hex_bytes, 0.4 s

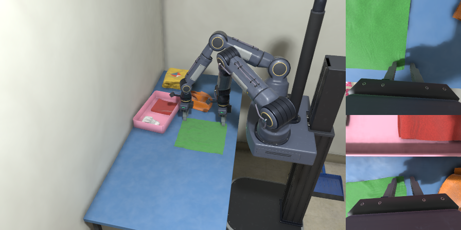R 44 1146 1496, -1 100 -1, 28 1 96, 37. L 270 1146 1436, 9 100 -4, 27 2 96, 37. Base. Camera 1159, -2 60 80, 100 3 0

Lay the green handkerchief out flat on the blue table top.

7FB7EE8108167F77FDB3A7FA7F37FD803808804B42800800800
